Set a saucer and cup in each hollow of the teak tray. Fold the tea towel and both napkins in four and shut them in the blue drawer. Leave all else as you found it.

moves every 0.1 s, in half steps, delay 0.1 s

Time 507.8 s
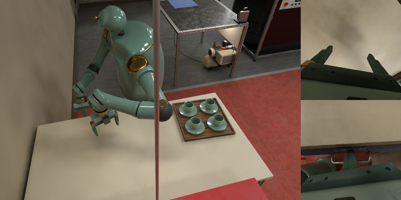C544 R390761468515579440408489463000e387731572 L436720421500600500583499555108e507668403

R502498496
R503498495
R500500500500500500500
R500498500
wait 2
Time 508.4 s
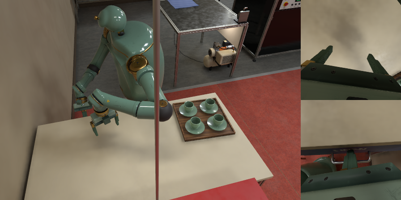C544 R390761467515579441408490463000e387731571 L436720421500600500583499555108e507668403

hold
hold
R498494508498500499510
R496490518498500499512
R494488532
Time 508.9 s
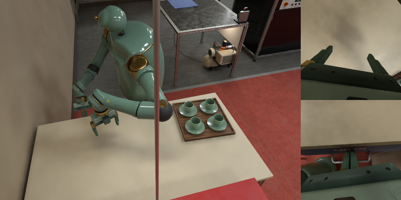C544 R390760468515579440408490463012e386731572 L436720421500600500583499555108e507668403

R493484539500500500508
R492480540
R492480540500500500521
R492476549508502502500
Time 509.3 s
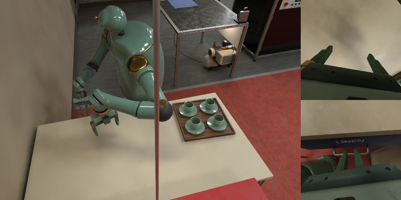C544 R388757476515579440408490463034e384730579 L436720421500600500583499555108e507668403

R494470561515504500522
R495466566519504502500
R495466566522504501521
R496466565522504501500
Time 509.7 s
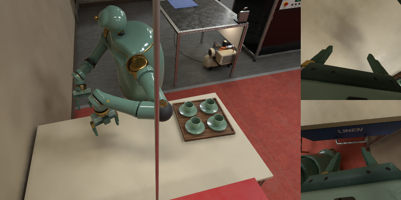C544 R387750489512585448407492465077e379727586 L436720421500600500583499555108e507668403

R497466563522504501517
R498468561519504502500
R498472556517504501509e472466518
R498478543513502500500
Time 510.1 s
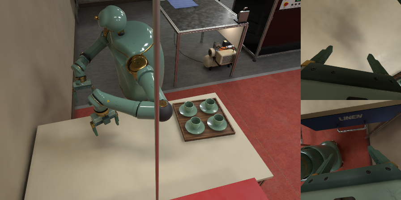C544 R386744501509591459406495467101e371719592 L436720421500600500583499555108e507668403

R497484530511502501500
R500492515
R500496504
hold
